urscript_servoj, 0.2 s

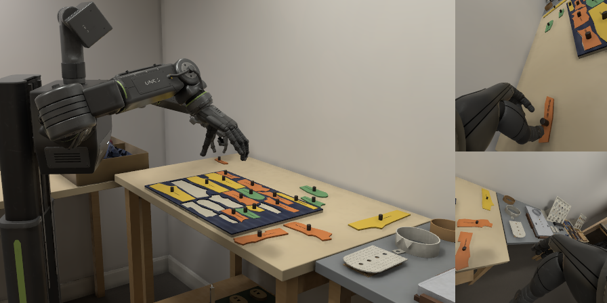R joints 148 74 -129 125 79 -80 65, 457 -320 1122, 0 0 -100, 96 -29 0, 81, tips 13 -10 103, 18 89 104, 3 90 105, -11 90 102, -24 88 86. L joints 86 76 -110 47 143 -53 -69, 479 629 897, 0 -1 -100, -94 34 0, 16, tips 12 -19 104, 13 -59 105, 5 -36 62, -8 -33 55, -18 -33 50. Torso joints 714. Base. Camera 404 -1548 1432, 5 97 -24, 100 -5 0
servoj([2.5828, 1.2858, -2.2472, 2.1802, 1.3714, -1.3977, 1.1422]) # right
rq_move(0) # right
set_thumb([0.013, -0.010, 0.103]) # right
set_index([0.018, 0.089, 0.104]) # right
set_middle([0.003, 0.090, 0.105]) # right
set_ring([-0.011, 0.090, 0.102]) # right
set_little([-0.024, 0.088, 0.086]) # right
servoj([1.5007, 1.3333, -1.9232, 0.8182, 2.4957, -0.9281, -1.2113]) # left
rq_move(205) # left
set_thumb([0.012, -0.019, 0.104]) # left
set_index([0.013, -0.059, 0.105]) # left
set_middle([0.005, -0.036, 0.062]) # left
set_ring([-0.008, -0.033, 0.055]) # left
set_little([-0.018, -0.033, 0.050]) # left
set_torso([0.714])
set_base([0.000, 0.000, 0.0000])

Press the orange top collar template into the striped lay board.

servoj([1.5029, 1.3331, -1.9253, 0.8214, 2.4890, -0.9245, -1.2074]) # left
set_ring([-0.008, -0.034, 0.055]) # left
set_base([0.000, 0.000, 0.0002])
